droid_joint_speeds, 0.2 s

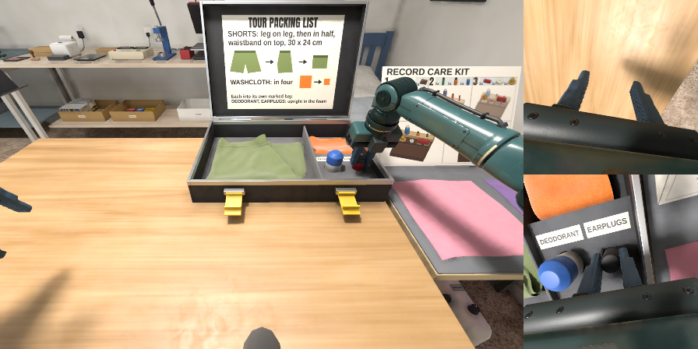R joints 82 34 -74 61 73 -83 26, 648 -276 848, 26 1 -97, -1 -100 -1, 25. L joints 77 100 -58 134 94 -86 -55, 333 381 939, 34 0 -94, -94 0 -34, 60. Torso joints 270. Base. Head 0 38. Camera 116 0 1211, 79 0 -62, 0 -100 0

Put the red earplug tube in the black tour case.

[-0.04, -0.02, 0.00, -0.03, -0.02, 0.04, -0.01, 0.81, 0.00, 0.00, 0.00, 0.00, 0.00, 0.00, 0.00, 0.45, 0.000, 0.000, 0.000, 0.00, 0.00, 0.00]
